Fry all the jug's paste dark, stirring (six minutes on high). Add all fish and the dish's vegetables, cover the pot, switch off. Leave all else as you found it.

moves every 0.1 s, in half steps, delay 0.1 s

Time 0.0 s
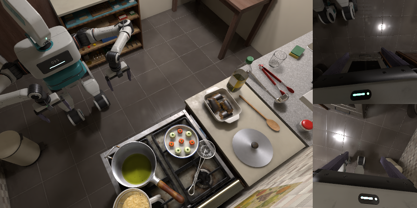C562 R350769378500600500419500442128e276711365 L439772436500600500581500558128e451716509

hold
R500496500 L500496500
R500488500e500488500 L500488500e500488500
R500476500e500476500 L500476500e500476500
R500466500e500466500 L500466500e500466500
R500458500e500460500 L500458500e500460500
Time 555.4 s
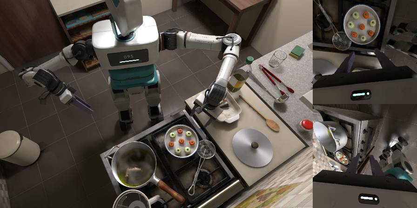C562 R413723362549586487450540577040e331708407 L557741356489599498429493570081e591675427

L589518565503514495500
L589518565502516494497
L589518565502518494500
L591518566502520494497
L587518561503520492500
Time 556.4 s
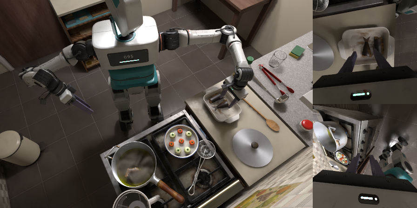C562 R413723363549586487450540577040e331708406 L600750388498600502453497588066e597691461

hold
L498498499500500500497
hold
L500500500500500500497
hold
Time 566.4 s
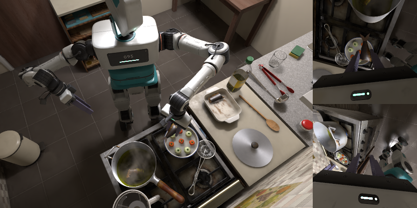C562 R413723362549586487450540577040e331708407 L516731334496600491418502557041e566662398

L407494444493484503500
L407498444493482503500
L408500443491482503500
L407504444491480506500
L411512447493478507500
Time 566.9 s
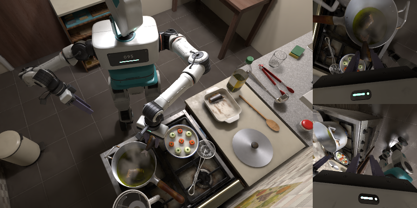C562 R413723362549586487450540577040e331708406 L493730320496599486411503545041e543662385

L430532454494482506500
L454554465495488504500
L478576476
L494588484499498502500
L498588489
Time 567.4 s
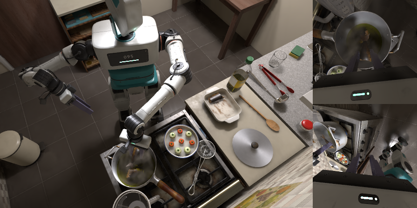C562 R413723362549586487450540577040e331708406 L473741308494598481405500531041e525671379

L498580492
L501558496
L501536498
L500516500
hold
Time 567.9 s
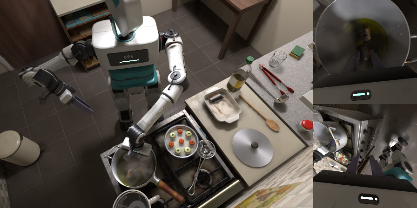C562 R413723362549586487450540577040e331708407 L473760306494598480405500530041e524681376

hold
hold
hold
hold
hold
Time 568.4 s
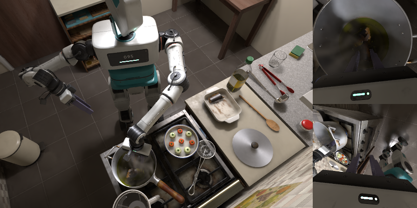C562 R413723362549586487450540577040e331708407 L473760306494598480405500530042e524681376

hold
hold
hold
hold
hold
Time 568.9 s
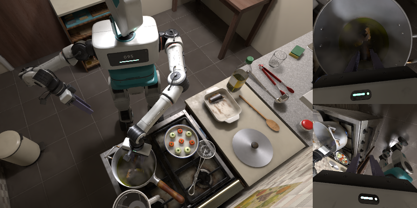C562 R413723362549586487450540577040e331708407 L473760306494598480405500530042e524681376

hold
hold
hold
hold
hold
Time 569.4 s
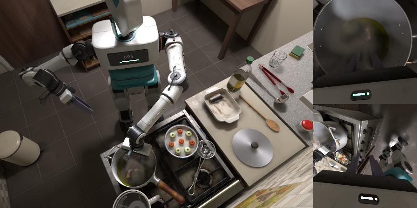C562 R413723362549586487450540577040e331708407 L473760306494598480405500530042e524681376

hold
hold
hold
hold
hold
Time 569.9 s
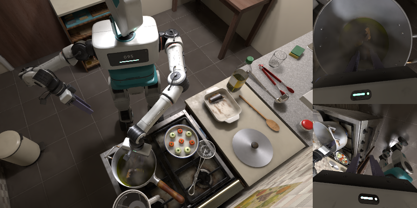C562 R413723362549586487450540577040e331708407 L473760306494598480405500530042e524681376

hold
hold
hold
hold
L500500500500500500514
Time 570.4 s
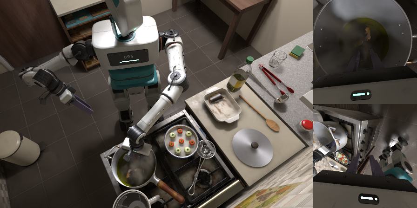C562 R413723362549586487450540577040e331708407 L473760306494598480405500530041e524681376

hold
hold
hold
L501492503
L502468504
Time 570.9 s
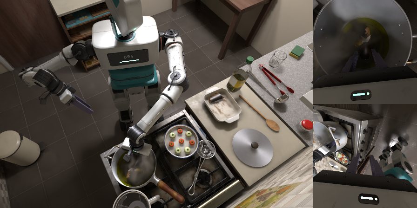C562 R413723362549586487450540577040e331708407 L473760306494598480405500530055e524681376

L501440506
L502418508e505450510
L505406510
L510404514
L522418521500504500500
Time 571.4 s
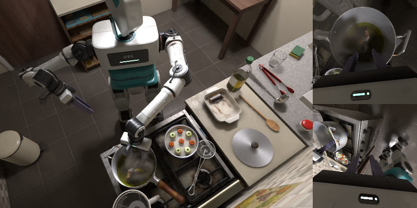C562 R413723362549586487450540577040e331708406 L473743308494598480405500530055e526671379

L547450538502510501500
L573480552504514501506
L584496557504516501500
L585502560504516501500
L584504562504516501500
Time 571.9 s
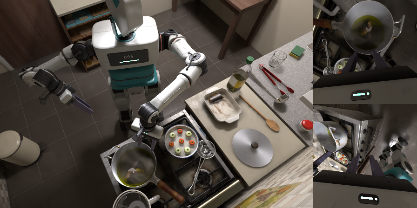C562 R413723362549586487450540577040e331708406 L488731319492598482408499539055e545662386

L587506561506518499500
L587510561507520500500e579504551
L587512561507518500500
L585512560506518499500
L585514560505518496500
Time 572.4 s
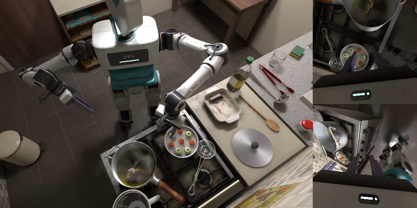C562 R413723362549586487450540577040e331708407 L511732335489599487416497554061e569663400

L587514561507518497500
L585514560507518497500
L585516560505518496500
L584518562505518496500
L584518562505518496500e540524574
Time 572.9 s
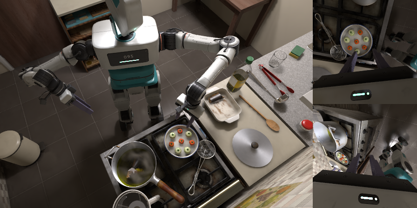C562 R413723362549586487450540577040e330708407 L535736352489599493426497568061e586670418

L584518562505518496500e535524575
L583518563505516496500e528530571
L581520562505516496500e524532570
L582520561505516496500
L581518562505514496500
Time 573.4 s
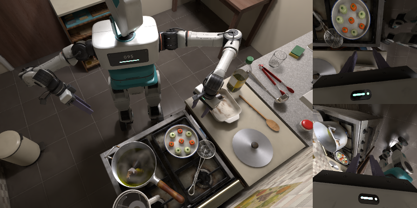C562 R413723362549586487450540577040e331708407 L555741368491600497437496578061e595678439

L582520565503514495500
L582520565503514495500
L581520567504512493500
L576518563504510493500
L566516557503510495500
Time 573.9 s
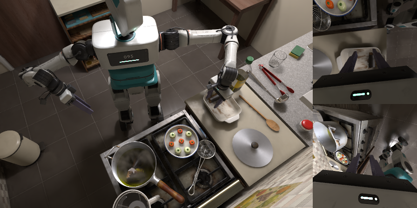C562 R413723362549586487450540577040e330708407 L578746386494600501448496586061e597689460

L556512546502508497500
L540508533502506497500
L525506521
L511502509
L503500502
